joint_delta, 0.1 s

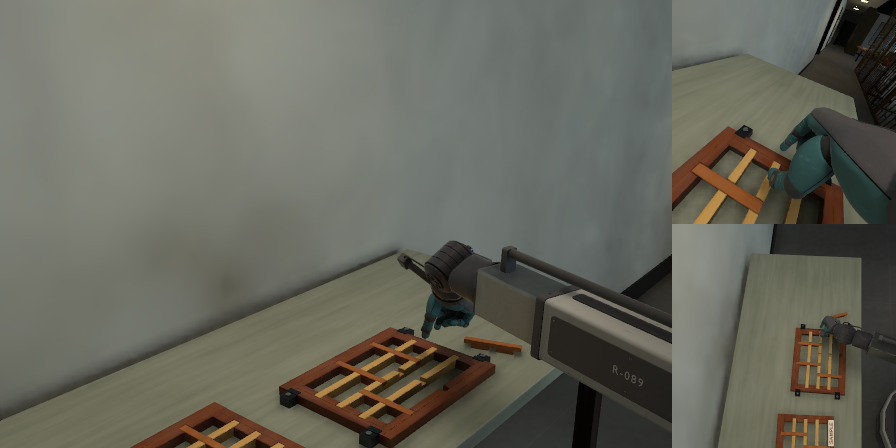R joints 14 91 111 -31 -61 84, 724 -245 67, 37 5 -93, 12 -99 0, 13, tips 15 25 122, 15 70 123, 6 36 87, -9 31 79, -18 32 70. Torso joints 554. Base. Camera -45 826 687, 66 -69 -30, -72 -69 0

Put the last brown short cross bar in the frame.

R556501483542545394500t500500500i500500500m500500500r500500499l500500501 B500500500
